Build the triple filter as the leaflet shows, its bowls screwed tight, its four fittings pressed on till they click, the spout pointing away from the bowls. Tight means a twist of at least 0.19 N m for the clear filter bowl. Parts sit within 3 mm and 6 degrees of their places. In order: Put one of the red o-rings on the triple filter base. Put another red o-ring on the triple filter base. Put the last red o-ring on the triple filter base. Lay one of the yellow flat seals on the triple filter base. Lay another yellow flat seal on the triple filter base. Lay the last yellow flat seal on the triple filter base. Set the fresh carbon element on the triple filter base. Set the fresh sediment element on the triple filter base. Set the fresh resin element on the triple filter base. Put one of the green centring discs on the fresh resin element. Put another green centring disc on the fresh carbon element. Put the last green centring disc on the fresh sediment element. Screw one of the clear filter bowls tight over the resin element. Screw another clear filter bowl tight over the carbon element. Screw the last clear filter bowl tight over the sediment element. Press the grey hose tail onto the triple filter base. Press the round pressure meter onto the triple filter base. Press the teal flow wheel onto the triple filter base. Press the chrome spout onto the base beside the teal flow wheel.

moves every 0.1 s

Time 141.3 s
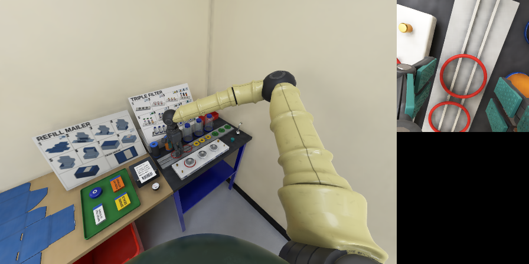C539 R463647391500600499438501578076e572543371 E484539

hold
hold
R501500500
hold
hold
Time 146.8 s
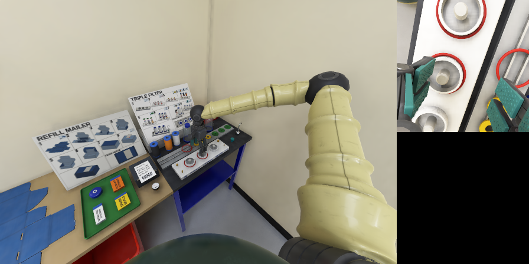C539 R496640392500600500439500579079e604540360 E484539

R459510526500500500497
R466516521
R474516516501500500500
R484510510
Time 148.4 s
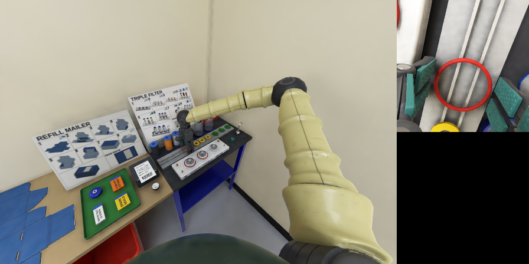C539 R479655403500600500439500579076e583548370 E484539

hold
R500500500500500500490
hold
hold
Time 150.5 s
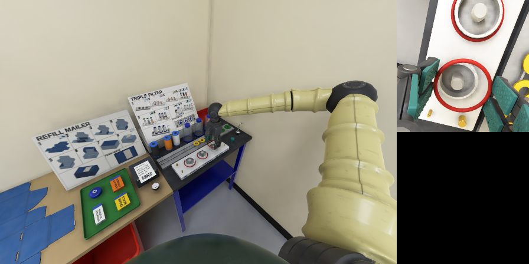C539 R522643401500600500439500579069e623545350 E484539

R508505499
hold
R500500500
hold
hold
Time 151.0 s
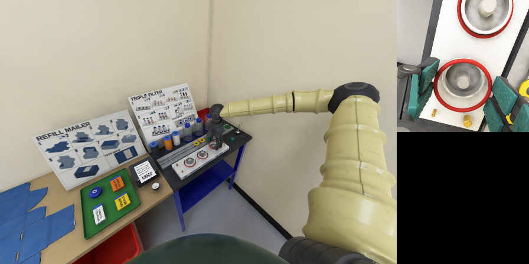C539 R523644401500600500439500579069e624546350 E484539

hold
hold
R499499500
R498499500
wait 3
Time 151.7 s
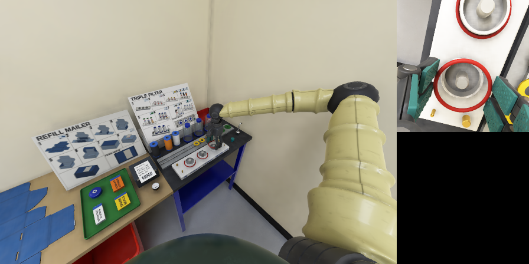C539 R523644401500600500439500579069e624546350 E484539

R500509499
R500518499
R500519500
R500514500
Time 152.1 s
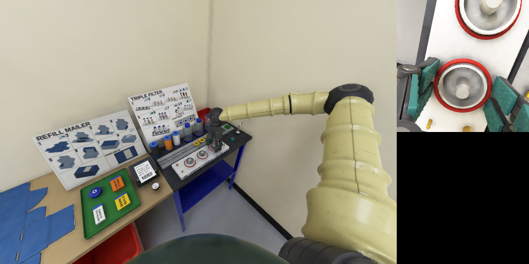C539 R523651401500600500439500579069e623548351 E484539

R500507500
R500502499501499500514
R499500499500499500509
R499500500500500500500
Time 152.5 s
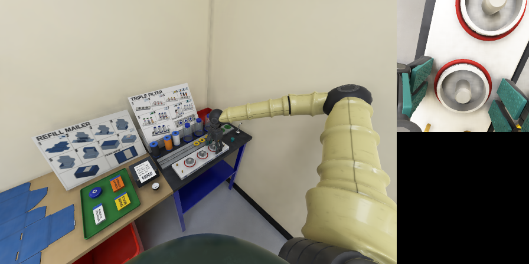C539 R523652401500600500438500579078e623549352 E484539

hold
hold
R500499499
hold
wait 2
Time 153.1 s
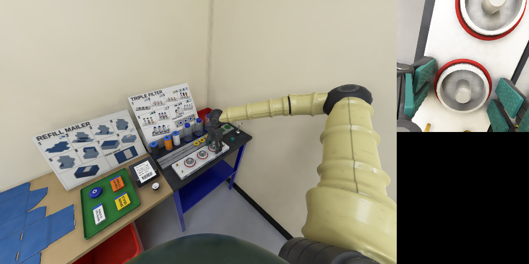C539 R523652401500600500438500579078e623549351 E484539

R498484504
R497468510
R495460518
R493460526500500500472e491489503
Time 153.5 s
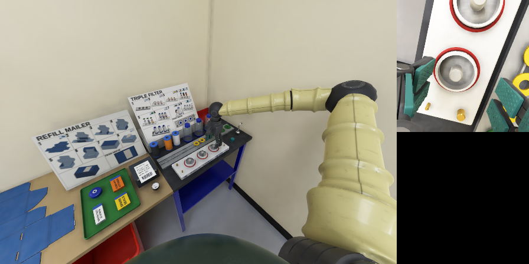C539 R522641406500600501438500579078e622544351 E484539

R491463533
R491469537
R490479541
R489493542
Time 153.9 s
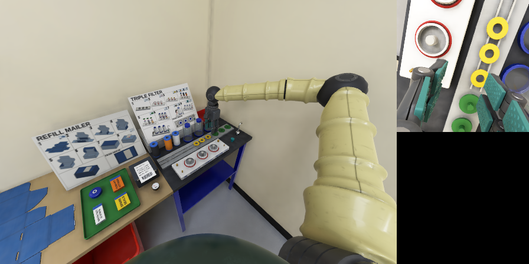C539 R518627422500600500438500579050e614541355 E484539

R491518533
R495538519
R499542508
R500536501
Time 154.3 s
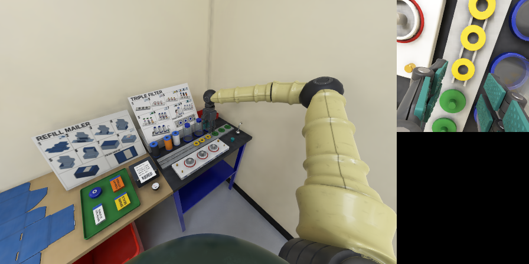C539 R516640432500600499438501579050e606546361 E484539

R499523499
R499512498
R500504499
hold
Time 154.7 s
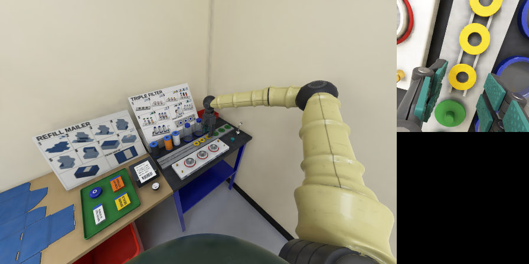C539 R516647432500600500438500579050e605549362 E484539

R500500500
hold
R500501499
R500508499
R500516500
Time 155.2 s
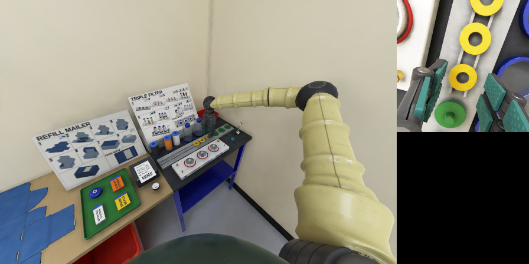C539 R516648432500600500438500579050e605550362 E484539

R499517500
R499513499
R500506499
R500502499
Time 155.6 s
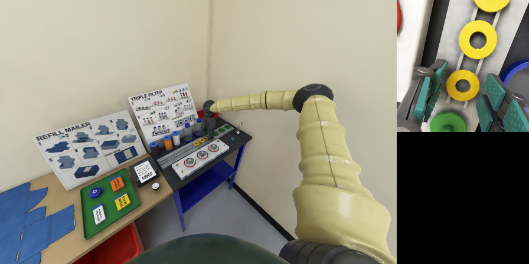C539 R516654432500600500438500579050e604552363 E484539

hold
R499500500500500500486
hold
hold
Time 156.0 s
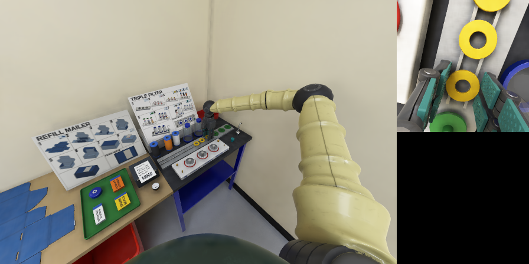C539 R516654432500600500438500579039e604552363 E484539

hold
hold
R500499500500500500495
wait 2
R499500499
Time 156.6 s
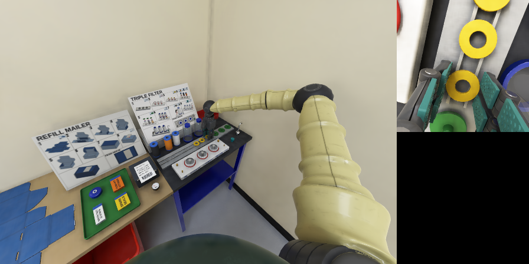C539 R516654432500600500438500579039e604552363 E484539

hold
hold
R501485494
R503472486
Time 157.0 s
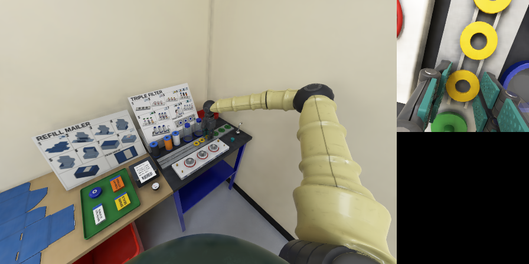C539 R516652431500600500438500579039e605551362 E484539

R506470473
R509478460
R510485455e530494481
R510491455
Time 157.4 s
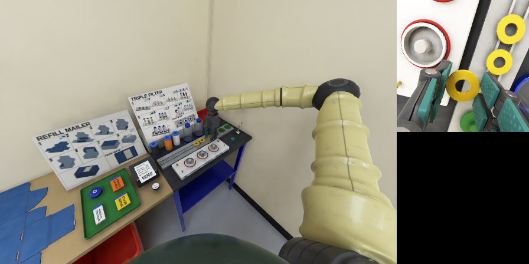C539 R519642416500600501438499579039e617545355 E484539

R509497460
R507502468
R504504480
R502504491
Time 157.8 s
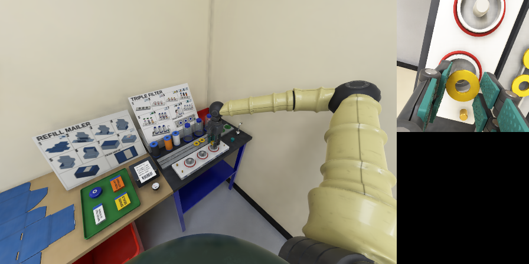C539 R522641402500600501438499579039e624545349 E484539

R501503498
hold
hold
R499499499
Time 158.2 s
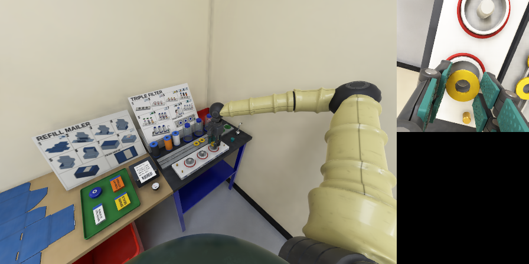C539 R523643401500600500438500579039e624545349 E484539

hold
hold
R499506500
R499512500
